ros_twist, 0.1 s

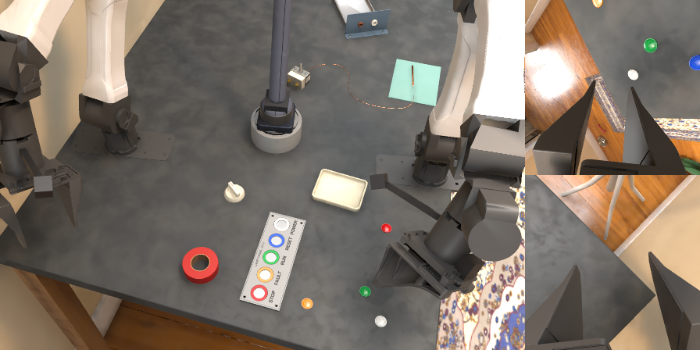R 341 -305 119, 41 8 -91, 71 -65 26, 75. L 339 201 87, 44 -35 -82, -48 68 -55, 36. Camera 717 66 796, -61 -8 -79, -13 99 0

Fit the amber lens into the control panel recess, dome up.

right_twist: {linear: {x: 0.000, y: 0.000, z: 0.000}, angular: {x: 0.00, y: 0.00, z: 0.00}}
right_gripper: {position: 0.075}
left_twist: {linear: {x: 0.012, y: -0.121, z: -0.039}, angular: {x: 0.61, y: -0.40, z: -1.11}}
left_gripper: {position: 0.031}
